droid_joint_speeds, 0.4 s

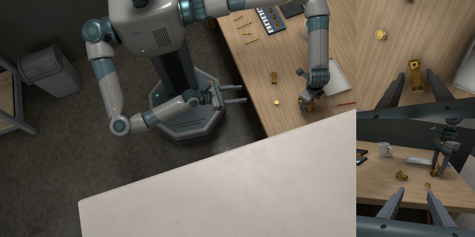R joints 64 2 -95 106 43 -27 22, 374 346 99, -9 91 -41, 100 9 -1, 60. L joints -46 103 18 96 97 -61 -131, 466 636 32, 0 0 -100, -61 79 0, 58. Torso joints 711. Camera 1033 223 1446, -40 -13 -91, 14 97 -20

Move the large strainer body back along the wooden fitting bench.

[0.00, 0.00, 0.00, 0.00, 0.00, 0.00, 0.00, 0.53, 0.19, -0.06, -0.01, 0.04, -0.02, -0.18, 0.00, 0.55, 0.000]
